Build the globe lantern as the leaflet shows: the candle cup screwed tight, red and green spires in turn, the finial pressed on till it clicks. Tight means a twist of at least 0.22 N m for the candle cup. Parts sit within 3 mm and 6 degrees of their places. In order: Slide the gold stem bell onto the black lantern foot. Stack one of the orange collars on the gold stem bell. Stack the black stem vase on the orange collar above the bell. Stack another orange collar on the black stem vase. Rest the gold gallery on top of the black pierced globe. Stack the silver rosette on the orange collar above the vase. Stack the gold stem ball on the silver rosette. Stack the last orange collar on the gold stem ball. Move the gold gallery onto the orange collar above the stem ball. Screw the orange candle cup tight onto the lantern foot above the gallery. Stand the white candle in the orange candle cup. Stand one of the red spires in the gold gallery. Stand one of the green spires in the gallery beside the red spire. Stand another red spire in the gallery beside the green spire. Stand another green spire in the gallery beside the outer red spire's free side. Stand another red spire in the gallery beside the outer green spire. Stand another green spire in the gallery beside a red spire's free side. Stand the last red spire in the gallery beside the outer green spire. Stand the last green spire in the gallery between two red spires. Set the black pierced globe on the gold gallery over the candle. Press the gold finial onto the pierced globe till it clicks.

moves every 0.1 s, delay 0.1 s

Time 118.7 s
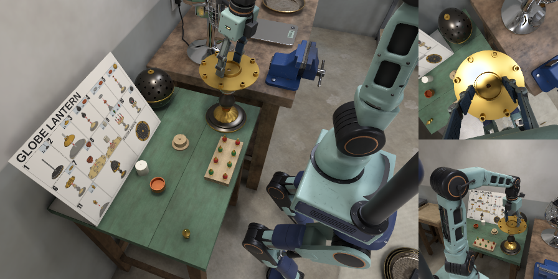C552 R514642431489599509563500578076e586549368

R500509499501501500500
R501508499
R500506500
R500503500
R500500500
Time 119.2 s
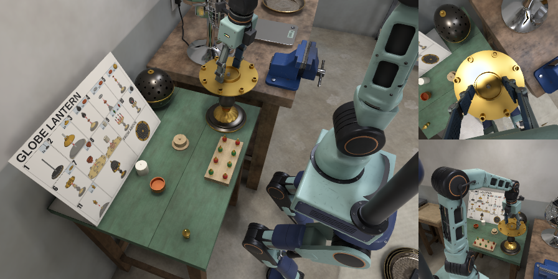C552 R514646431489599510564499577076e585549368

hold
hold
R500500500500500500514
R500500500500500500512
hold
hold
